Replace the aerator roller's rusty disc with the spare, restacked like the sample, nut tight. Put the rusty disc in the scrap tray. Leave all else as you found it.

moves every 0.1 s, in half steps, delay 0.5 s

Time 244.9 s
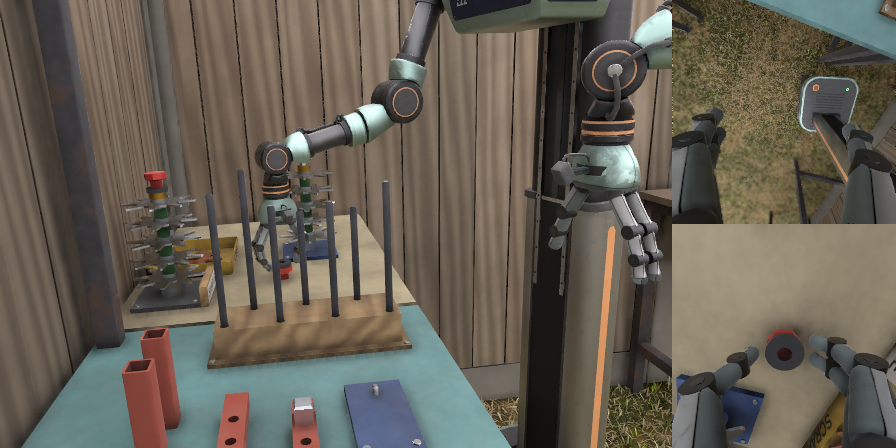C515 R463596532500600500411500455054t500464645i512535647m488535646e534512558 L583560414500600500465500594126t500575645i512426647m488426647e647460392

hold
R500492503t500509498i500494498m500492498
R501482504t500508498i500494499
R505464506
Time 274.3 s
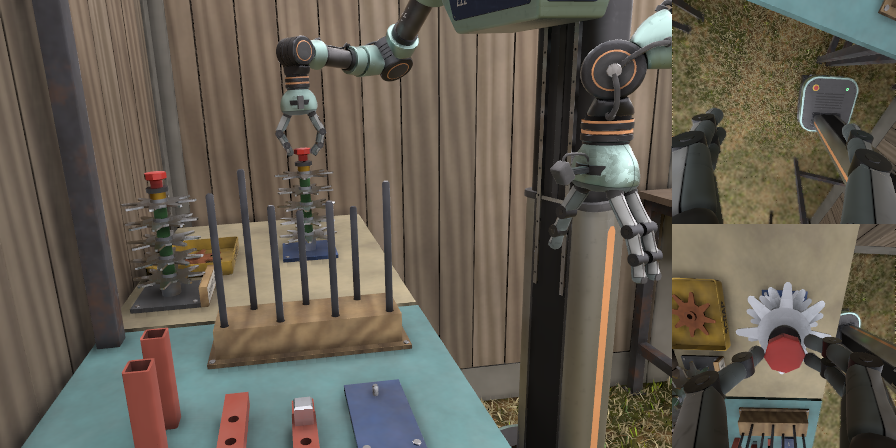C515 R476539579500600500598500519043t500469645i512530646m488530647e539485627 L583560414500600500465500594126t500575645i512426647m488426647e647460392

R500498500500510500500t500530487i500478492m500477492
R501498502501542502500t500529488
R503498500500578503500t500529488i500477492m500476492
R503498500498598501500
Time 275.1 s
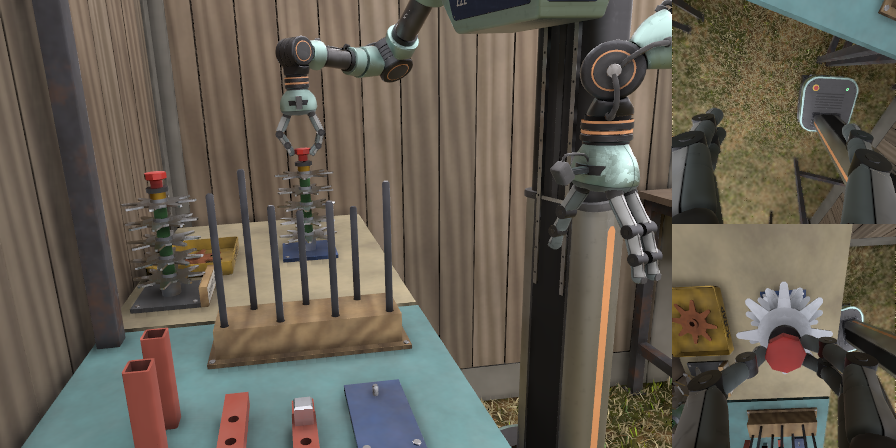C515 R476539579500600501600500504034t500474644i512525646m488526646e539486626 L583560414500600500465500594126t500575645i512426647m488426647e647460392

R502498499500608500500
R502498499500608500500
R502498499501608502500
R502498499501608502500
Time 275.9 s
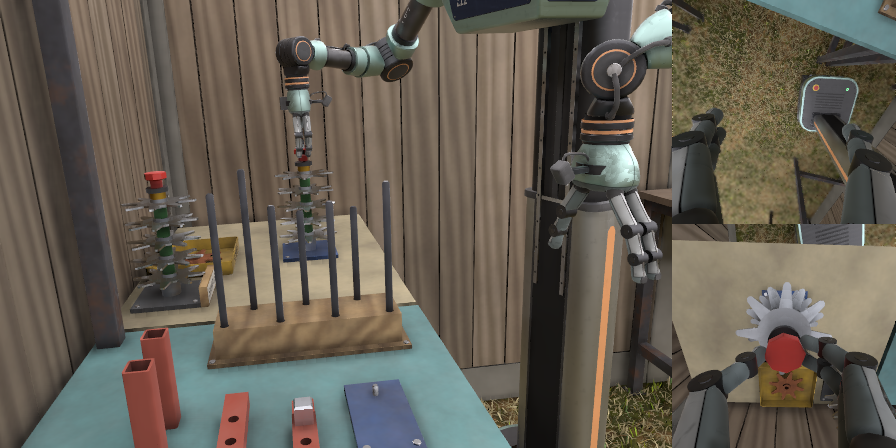C515 R476539579501600500508500400034t500474645i512525646m488525646e539485627 L583560415500600500465500594126t500575645i512426647m488426647e647460392

R499498498500610500500
R500498500500608500500
R500498500500606500500
R500498500500606500500
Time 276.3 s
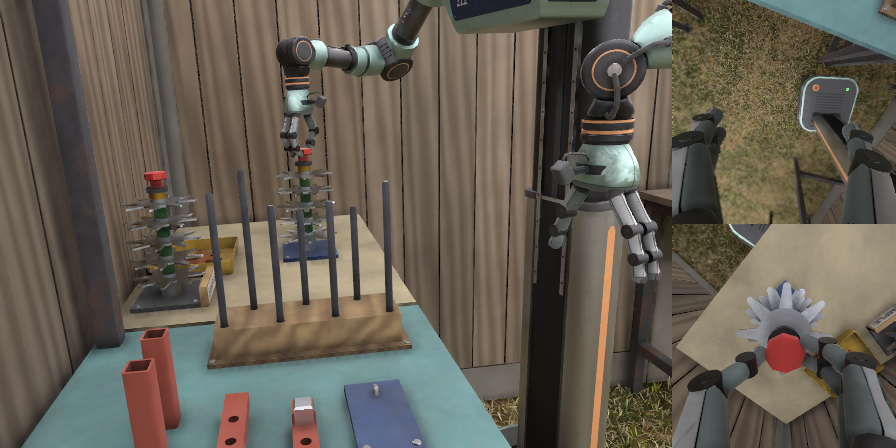C515 R476539579501600499435500424034t500474645i512525646m488525646e539485627 L583560415500600500465500594126t500575645i512426647m488426647e647460392

R498498501500608500500
R498498501500608500500
R498498501500610500500
R498498501500610500500
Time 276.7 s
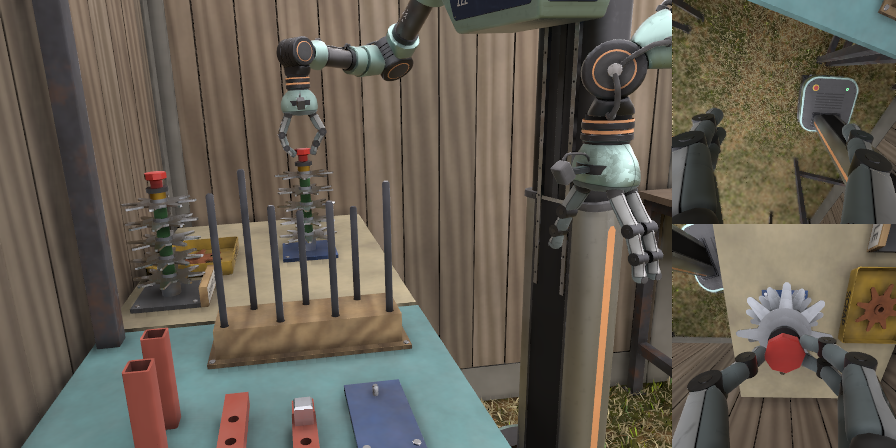C515 R476539579500600500400500493034t500474645i512525646m488525646e539485627 L583560415500600500465500594126t500575645i512426647m488426647e647460392

R498498501500610500500
R498498501500608500500
R498498501500608500500t500528489i500479493
R500498503501610502500
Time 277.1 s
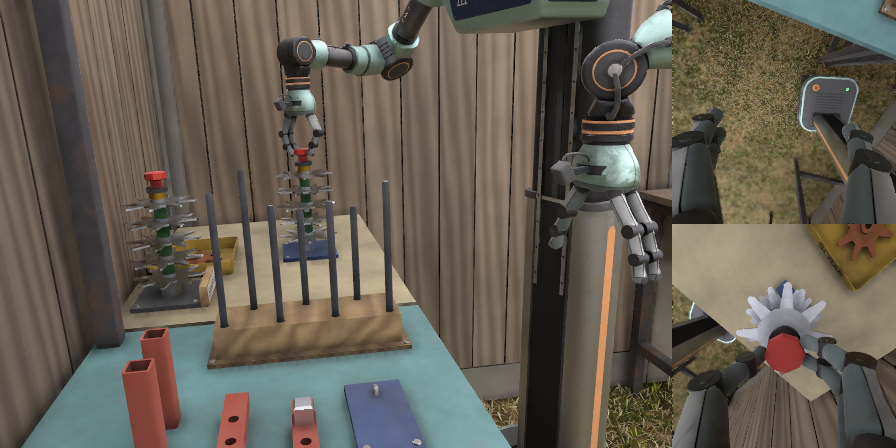C515 R476539579500600499417500557034t500474645i512525646m488525646e539485627 L583560414500600500465500594126t500575645i512426647m488426647e647460392

R501498502501600502500
R501498502500564500500
hold
hold
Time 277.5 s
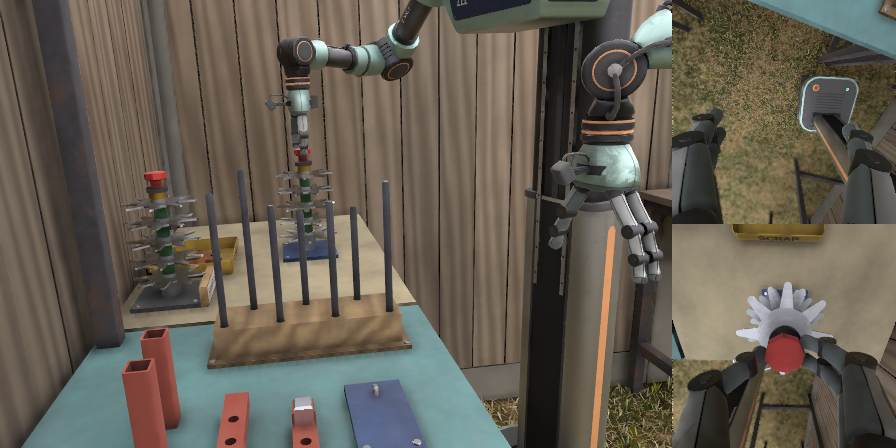C515 R476539579500600500492500600034t500474645i512525646m488525646e539485627 L583560414500600500465500594126t500575645i512426647m488426647e647460392

hold
Rt500515496i500489497m500489497
Rt500501500i500499500m500499500
R501498502500498500500t500499500i500501500m500501500
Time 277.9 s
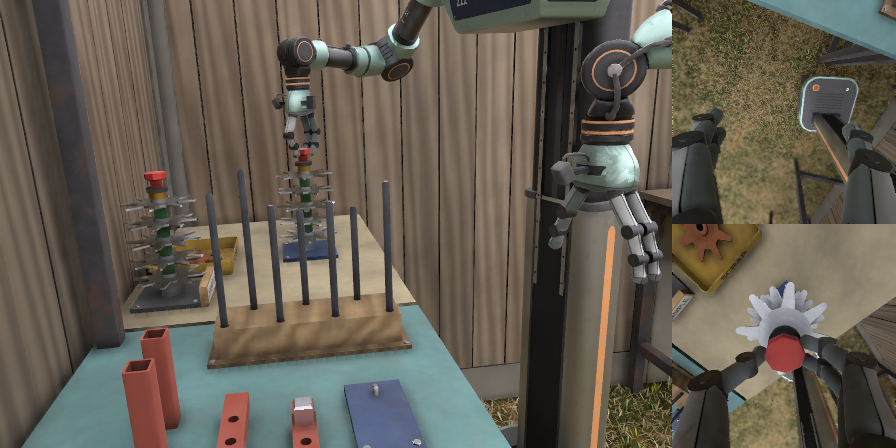C515 R476539579500600500555500583034t500474645i512525646m488525646e539485627 L583560414500600500465500594126t500575645i512426647m488426647e647460392

Rt500498500i500503500m500503500
Rt500497500i500504500m500504500
R501500502500492500500
R501498502500456500500
R503498500500420500500i500502500m500502500
R503498500500400500500t500499500
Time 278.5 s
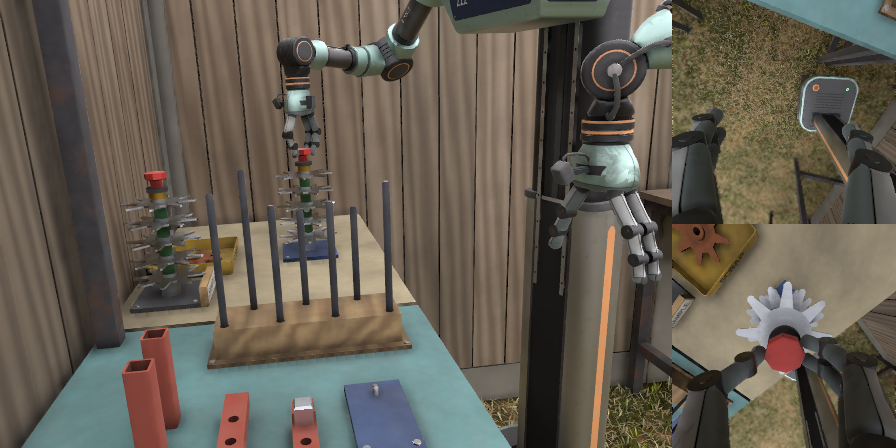C515 R476539579500600500556500583038t500472645i512526646m488526647e539485627 L583560414500600500465500594126t500575645i512426647m488426647e647460392

R503500500500394500500
R500498500500392500500t500499500
R500498500499392498500
R503498500499394498500t500499500
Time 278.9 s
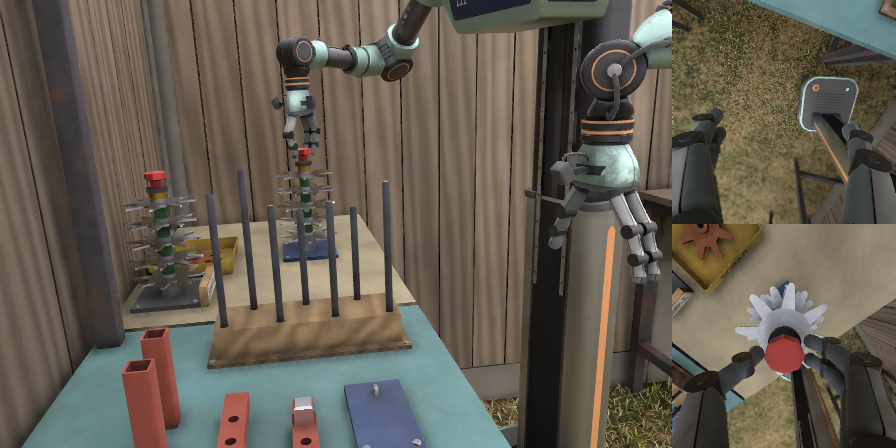C515 R476539579500600500544500590043t500469645i512530646m488530647e539485627 L583560414500600500465500594126t500575645i512426647m488426647e647460392

R503500500498394501500
R501498502498390501500
R501498502500392500500
R503498500500394500500
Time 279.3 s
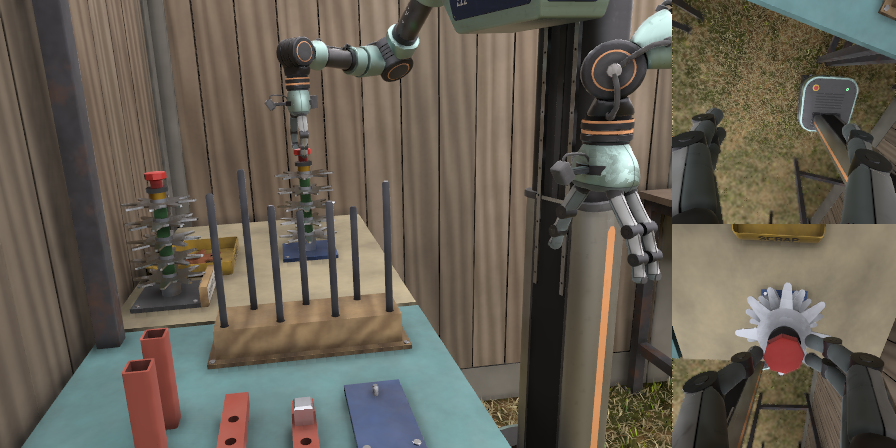C515 R476539579500600500471500596045t500468645i512531646m488531647e539485627 L583560414500600500465500594126t500575645i512426647m488426647e647460392

R503498500500392500500
R501498502500392500500
R501498502500392500500
R503500500500394500500
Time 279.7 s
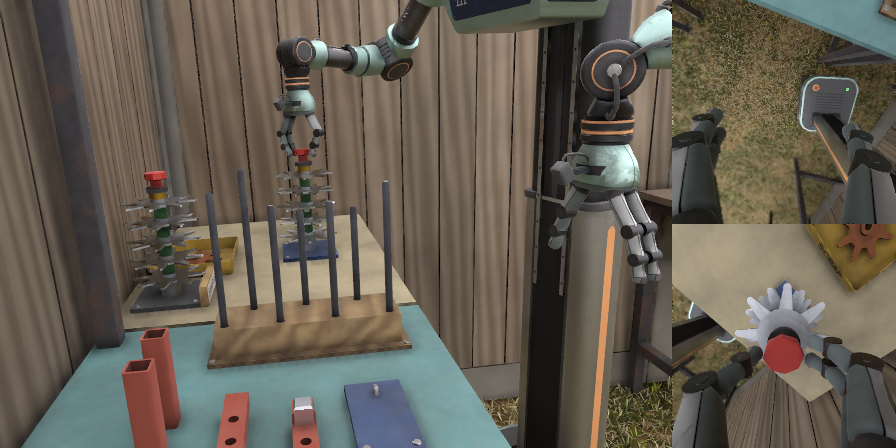C515 R476539579500600499412500547046t500468645i512531646m488531647e539485627 L583560414500600500465500594126t500575645i512426647m488426647e647460392

R503498500500392500500
R503498500500392500500
R501498502500392500500
R501500502500392500500
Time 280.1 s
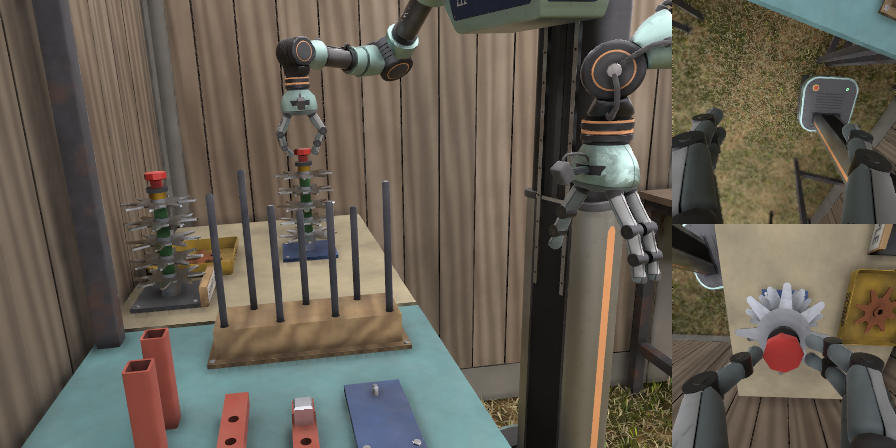C515 R476539579500600500404500471046t500468645i512531646m488531647e539485627 L583560414500600500465500594126t500575645i512426647m488426647e647460392

R500498500500392500500
R502498499500392500500
R503498500500392500500
R503500500500394500500
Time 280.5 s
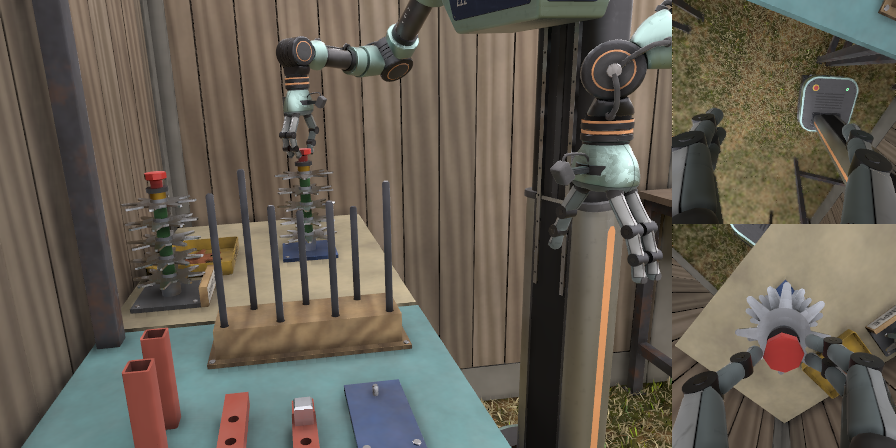C515 R476539579500600500452500412046t500468645i512531646m488531647e539485627 L583560414500600500465500594126t500575645i512426647m488426647e647460392

R503498500500392500500
R503498500500392500500
R501498502500392500500
R501498502500394500500
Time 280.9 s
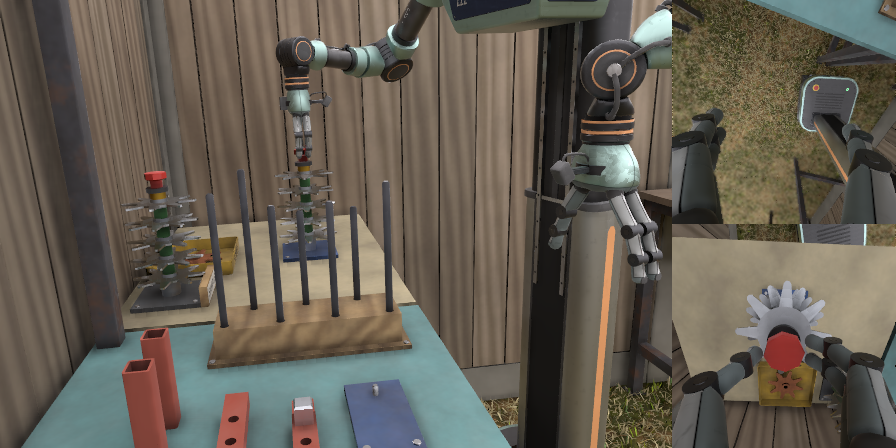C515 R476539579500600500529500404046t500468645i512531646m488531647e539486626 L583560414500600500465500594126t500575645i512426647m488426647e647460392

R501498502500400500500
R503498500500436500500
R503500500500476500500
hold
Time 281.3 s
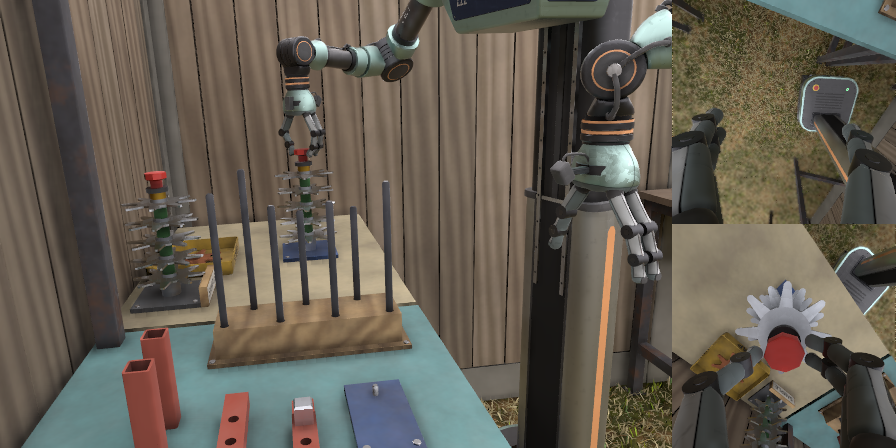C515 R476539579500600500588500453046t500468645i512531646m488531647e539486627 L583560414500600500465500594126t500575645i512426647m488426647e647460392

hold
Rt500504500i500496500m500496500
R501498502500502500500i500495500m500495500
Rt500505500m500495500
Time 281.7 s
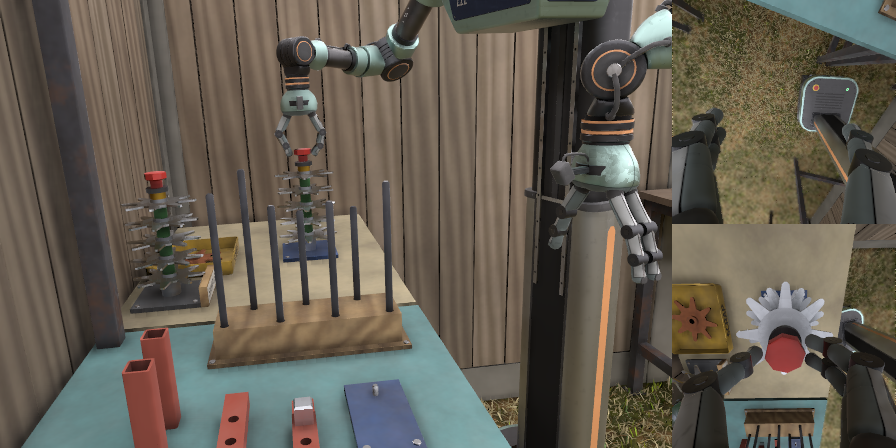C515 R476539579500600500599500516046t500468645i512531646m488531647e539485627 L583560414500600500465500594126t500575645i512426647m488426647e647460392

R501498502500502500500t500504500i500495500m500495500
Rt500499500i500499500m500499500
R502498499500502500500t500510497i500492498m500492498
Rt500522493i500484495m500483495
R500498500500508500500t500530488i500477492m500477492
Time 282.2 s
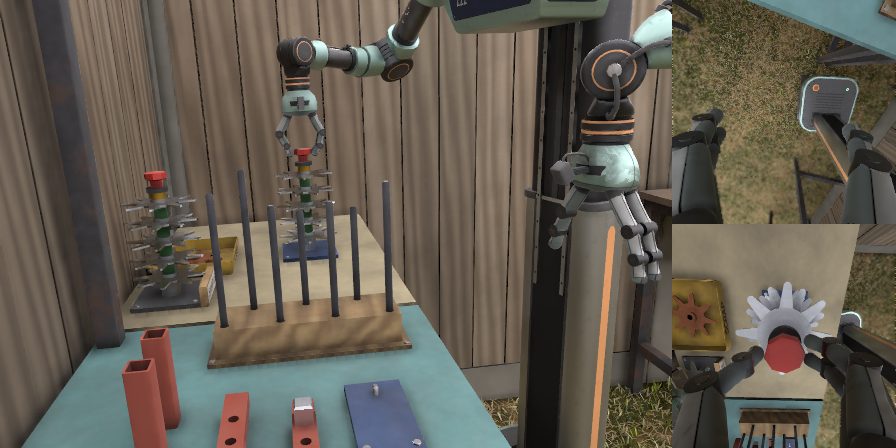C515 R476540579500600500598500518042t500470645i512529646m488529647e539485627 L583560414500600500465500594126t500575645i512426647m488426647e647460392

R503498500500542500500
R503498500500580500500t500529488i500476492m500476492
R503498500501600502500t500528488i500477492
R503498500501604502500m500477492
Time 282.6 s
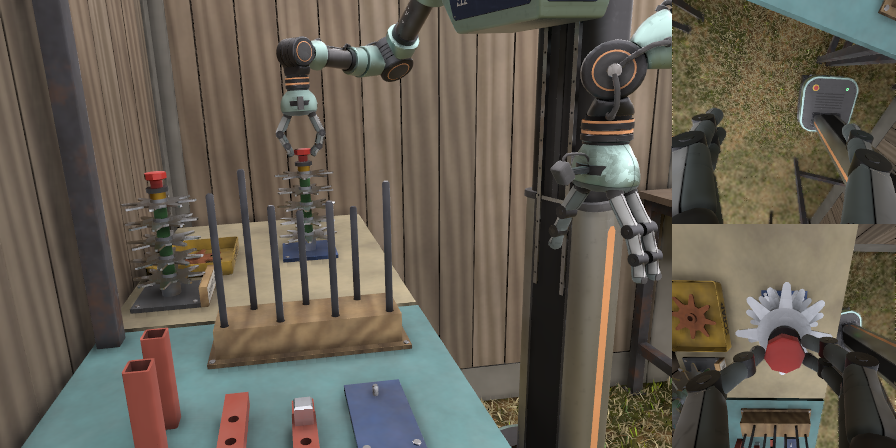C515 R476539579500600500599500517039t500471645i512527647m488527647e539486627 L583560414500600500465500594126t500575645i512426647m488426647e647460392

R502498499498606501500t500527489i500478493
R502498499498608501500
R502498499500608500500
R502498499500606500500
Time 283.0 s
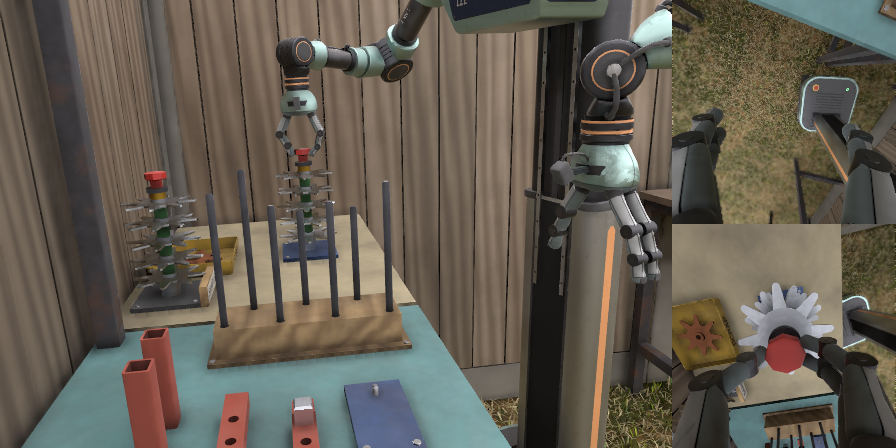C515 R476540579500600500600500496034t500474645i512525646m488526646e539486626 L583560414500600500465500594126t500575645i512426647m488426647e647460392

R502498499501606502500
R500498497501608502500
R499498498500610500500
R499498498500610500500
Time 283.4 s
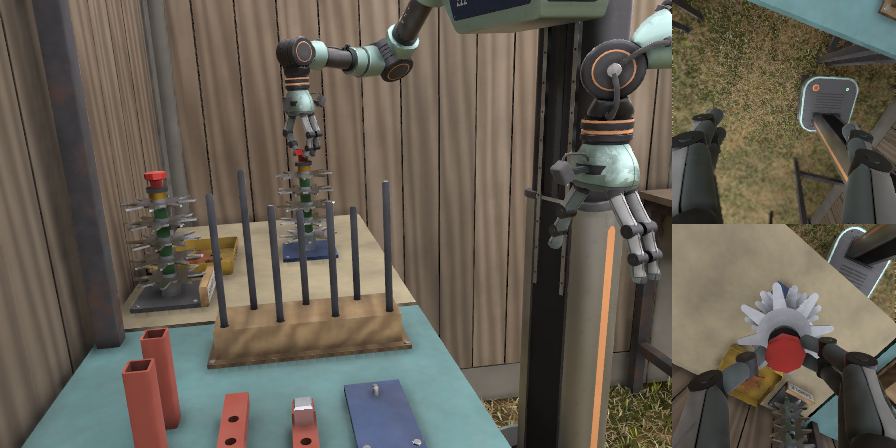C515 R476540579500600500561500421034t500474645i512525646m488525646e539485627 L583560415500600500465500594126t500575645i512426647m488426647e647460392

R499498498500608500500t500527489i500479493m500479493
R499498498501606502500
R500498500501608502500
R498498501500606500500
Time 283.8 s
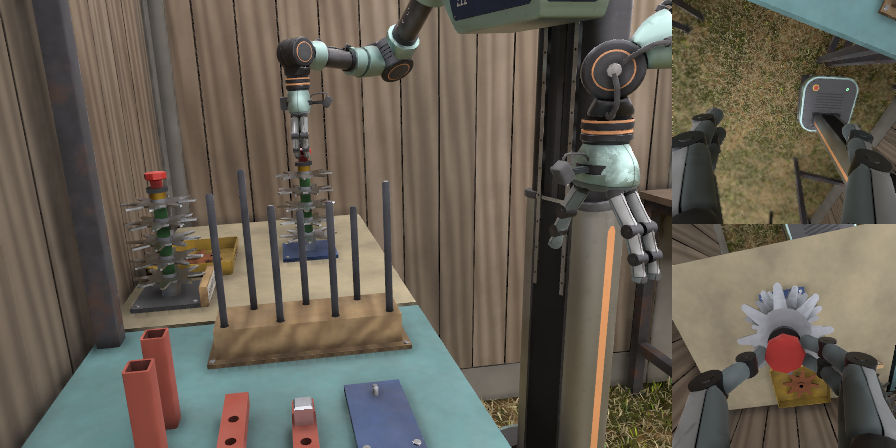C515 R476540579500600500499500400034t500474645i512525646m488525646e539486626 L583560415500600500465500594126t500575645i512426647m488426647e647460392

R498498501500608500500
R498498501500610500500
R498498501501608502500
R498498501501608502500
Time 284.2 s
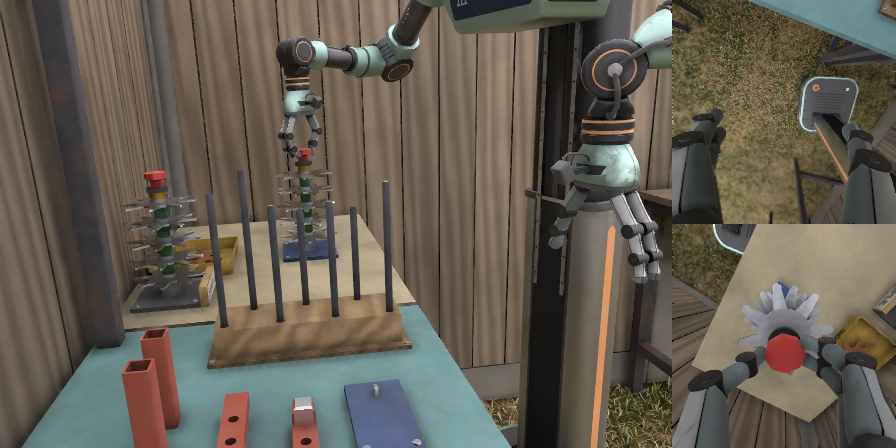C515 R476540579501600500421500439034t500474645i512525646m488525646e539486626 L583560415500600500465500594126t500575645i512426647m488426647e647460392

R498498501500608500500
R498498501500608500500
R498498501500608500500
R500498503500608500500
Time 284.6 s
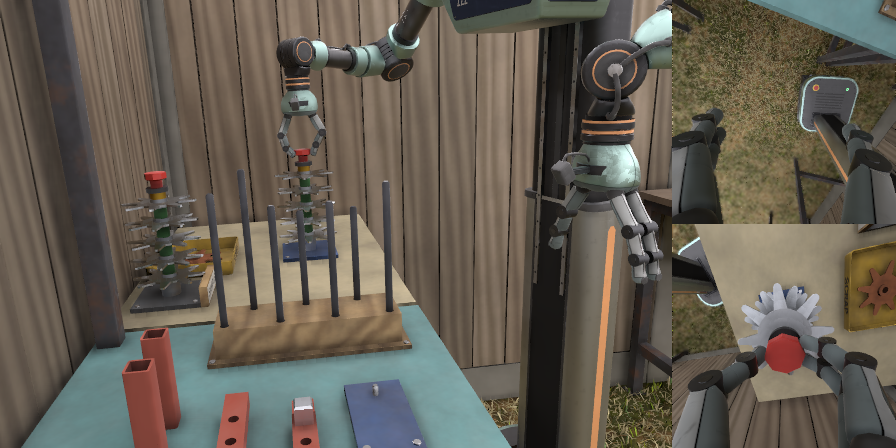C515 R476540579500600499401501512034t500474645i512525646m488525646e539485627 L583560414500600500465500594126t500575645i512426647m488426647e647460392

R500498503500606500500
R501498502501610502500
R501498502501608502500
R501498502500602500500
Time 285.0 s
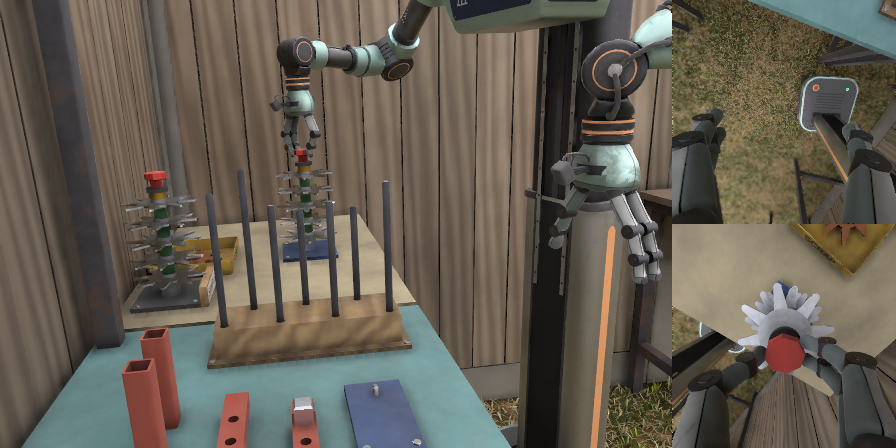C515 R476540579500600499438501579034t500474645i512525646m488525646e539485627 L583560414500600500465500594126t500575645i512426647m488426647e647460392

R501498502500564500500
hold
R501498502500504500500
hold
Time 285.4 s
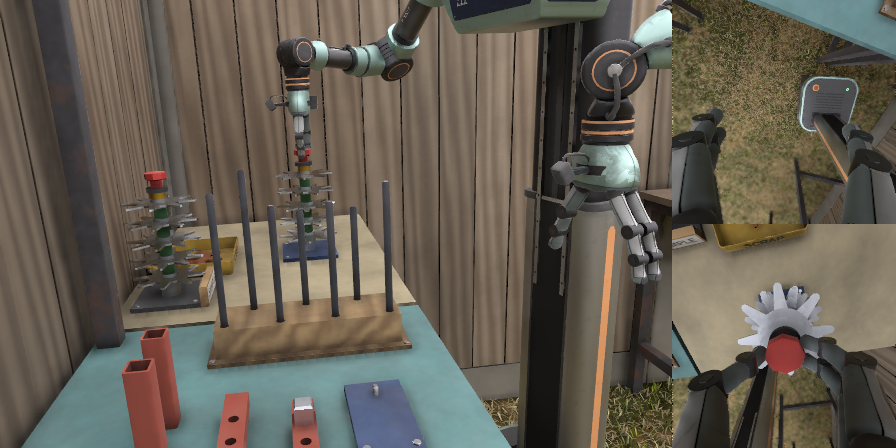C515 R476540579500600500512500599034t500474645i512525646m488525646e539485627 L583560414500600500465500594126t500575645i512426647m488426647e647460392

Rt500520493i500484495m500484495
Rt500507498i500494499m500494499
R501498502500498500500t500499500i500501500m500501500
Rt500498500i500502500m500502500
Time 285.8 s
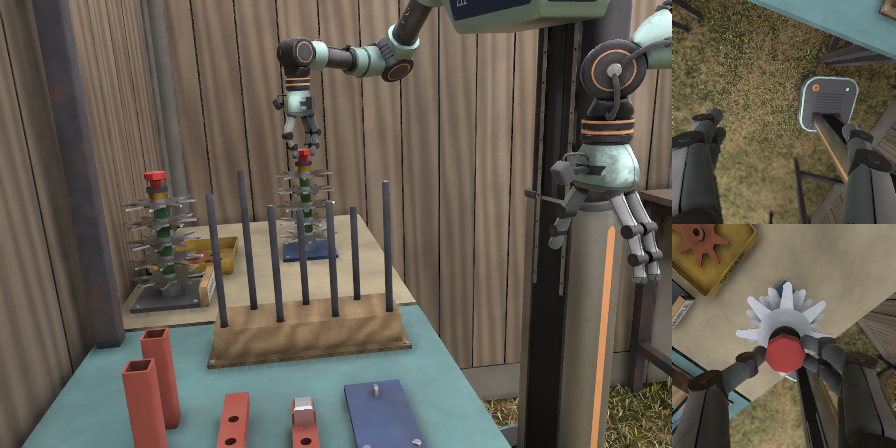C515 R476540579499600500557500582034t500474645i512525646m488525646e539486627 L583560414500600500465500594126t500575645i512426647m488426647e647460392

Rt500497500i500503500m500503500
R501498502500498500500t500497500i500504500m500504500
R503498500500490500500i500503500
R503498500500458500500
R503500500500420500500t500499500i500502500
R503500500500400500500m500501500
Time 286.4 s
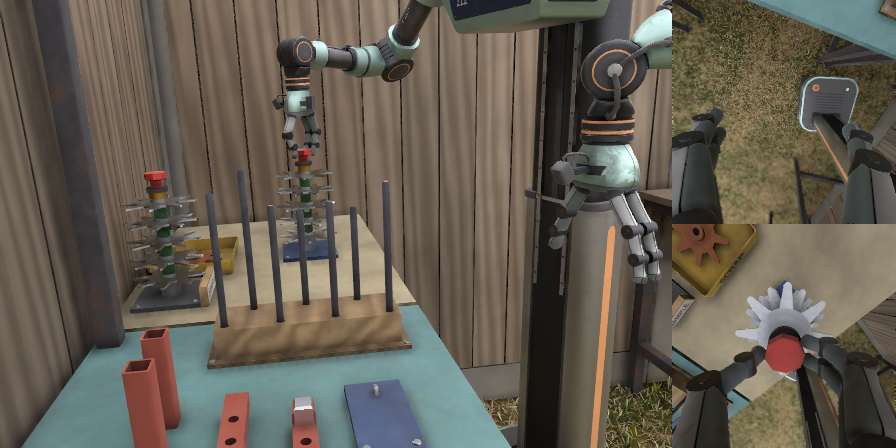C515 R476540579500600500556500583039t500471645i512527646m488527647e539486627 L583560414500600500465500594126t500575645i512426647m488426647e647460392

R503498500500394500500t500499500
R501498502499394498500
R501498502499392498500
R500498500500390500500
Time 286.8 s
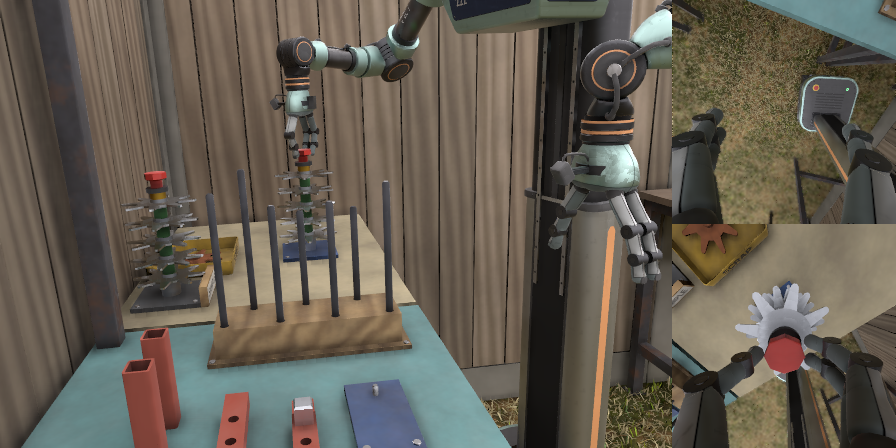C515 R476540579500600500538500592045t500469645i512530646m488531647e539486627 L583560414500600500465500594126t500575645i512426647m488426647e647460392

R502498499498390501500
R503498500500392500500
R504498502500394500500
R501498502500390500500
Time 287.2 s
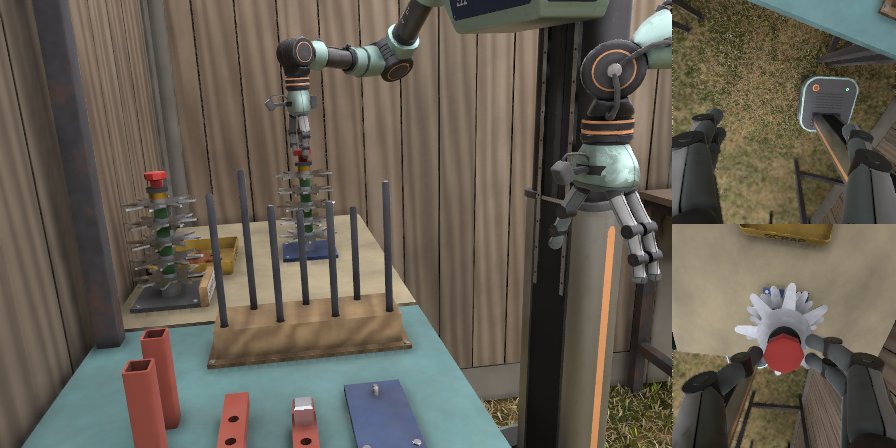C515 R476540579500600500463500593046t500468645i512531646m488531647e539485627 L583560414500600500465500594126t500575645i512426647m488426647e647460392

R501500502500392500500
R500500500500392500500
R503498500500394500500
R503498500500394500500
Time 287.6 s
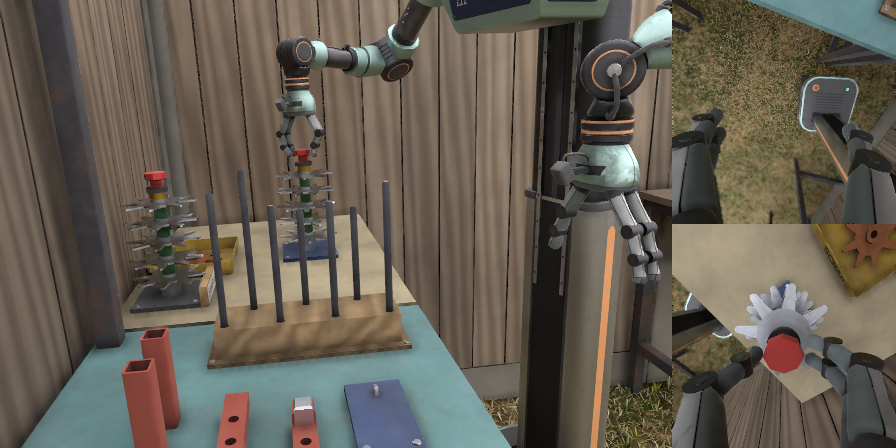C515 R476540579500600500408500539046t500468645i512531646m488531647e539485627 L583560414500600500465500594126t500575645i512426647m488426647e647460392

R503498500500394500500
R501498502500392500500
R501498502500390500500
R503500500500392500500
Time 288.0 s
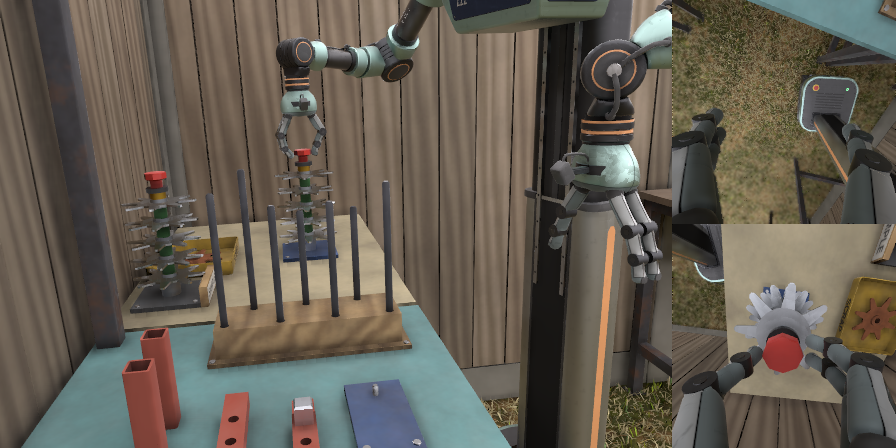C515 R476540579500600500407500462046t500468645i512531646m488531647e539486626 L583560414500600500465500594126t500575645i512426647m488426647e647460392

R503500500500392500500
R502498499500394500500
R501498502502394499500
R501498502500390500500
